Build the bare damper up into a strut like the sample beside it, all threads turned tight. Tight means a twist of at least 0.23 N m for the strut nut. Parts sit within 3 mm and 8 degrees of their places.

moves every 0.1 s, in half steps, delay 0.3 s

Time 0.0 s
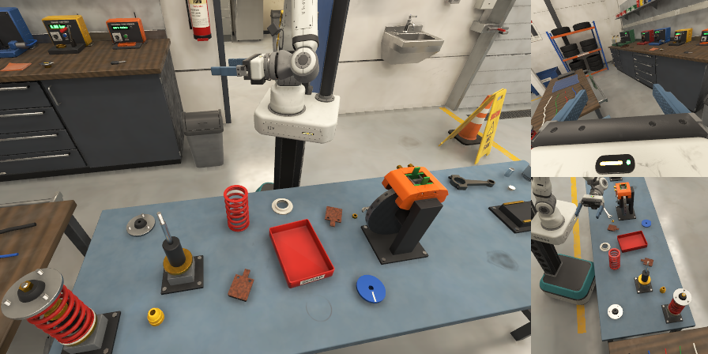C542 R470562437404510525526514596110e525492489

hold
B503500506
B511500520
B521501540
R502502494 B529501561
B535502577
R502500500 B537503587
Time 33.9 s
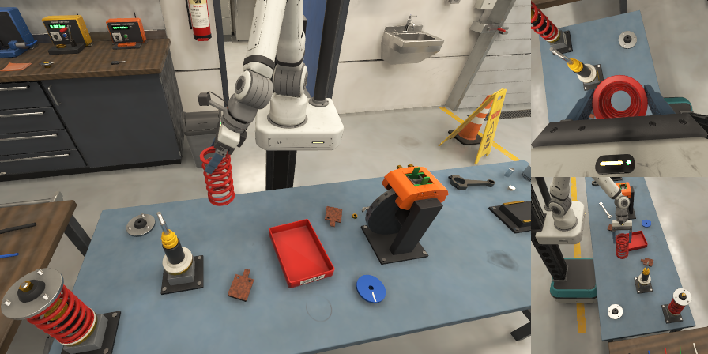C542 R463606388447585497494499600081e514496455

R457400441500482500500
R453406435498480500500
R445420427498478500500
R439438419498476502500
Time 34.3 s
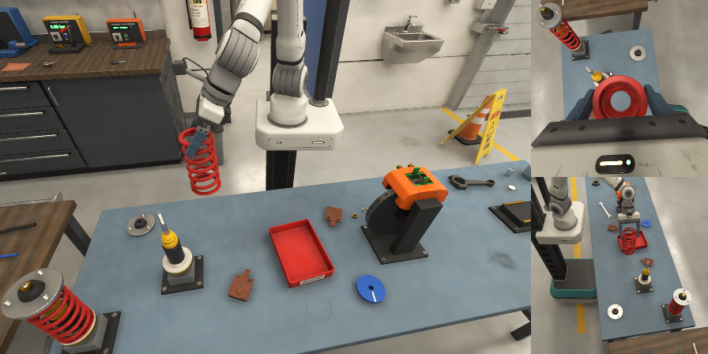C542 R455585377447585492484499599081e514494460

R433470413500474502500
R433498413498474502500
R445526431498476500500
R463544453498480500500
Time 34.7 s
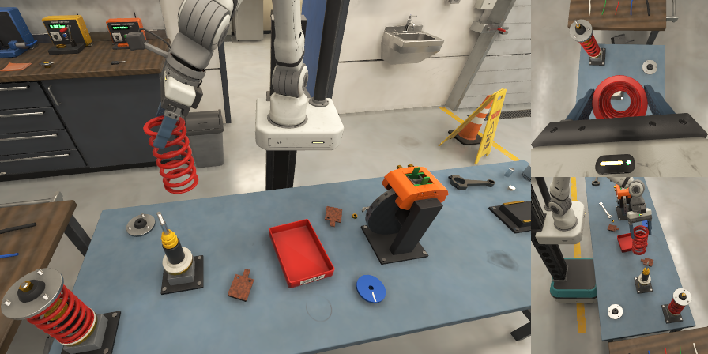C542 R444571362450585484469500595081e510496455

R484562480
R498574494500496502500
R504584502
R504588502
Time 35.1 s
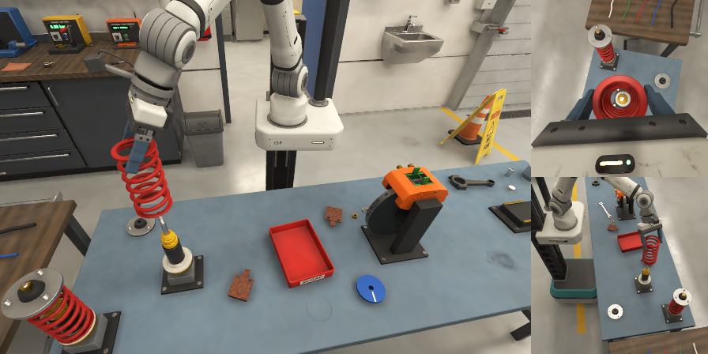C542 R434578349453585475454500589081e502502444

R502588502
R502588502
R502588504
R502588504
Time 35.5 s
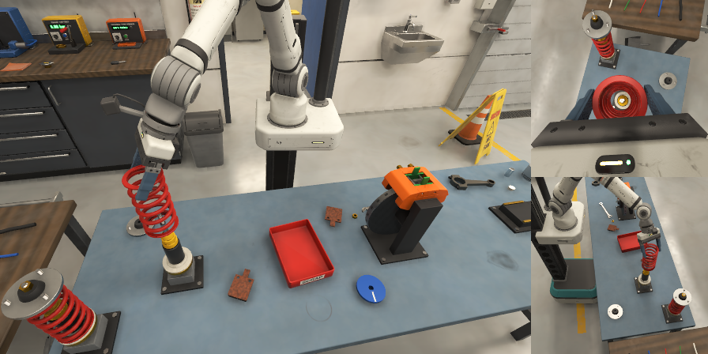C542 R434596348453585475454500589081e499506439

R502588504
R502586502
R502576502
R502558502
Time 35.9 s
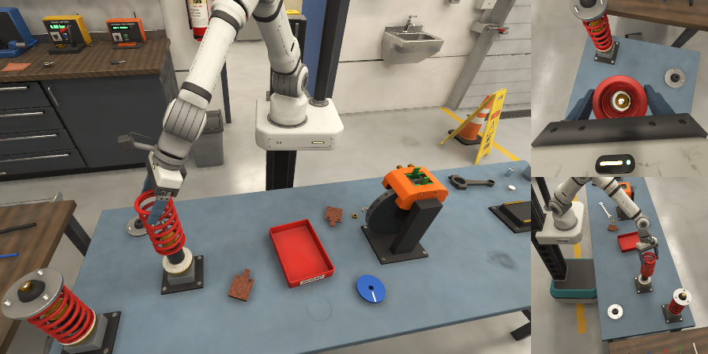C542 R434615348453584475454500589081e495511432

R504530504
R504508504
hold
R502494502
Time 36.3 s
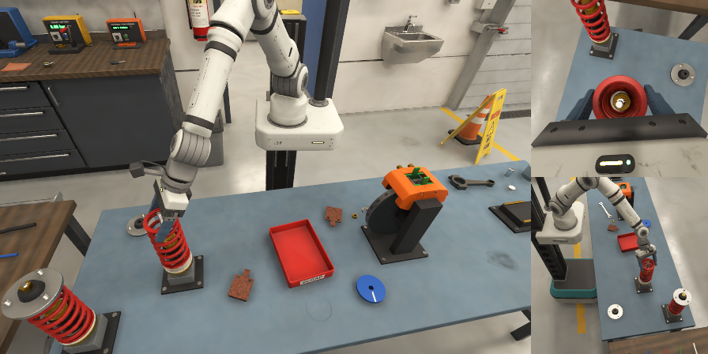C542 R434630348453584475454500589081e492518425

hold
hold
hold
R502492504
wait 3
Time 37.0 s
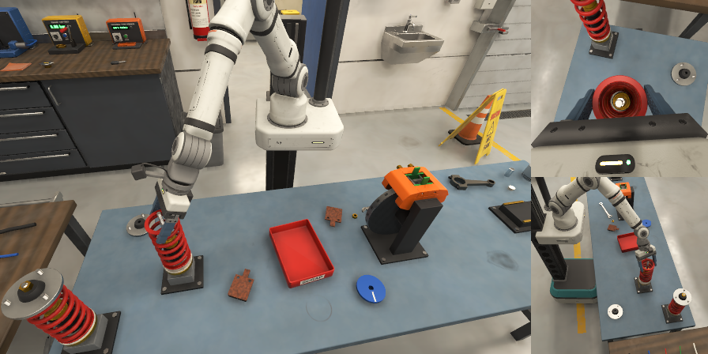C542 R434631348453585475454500589081e492518424

hold
R500502500500500502500
R498508500498500504500
R500514500
R502512502
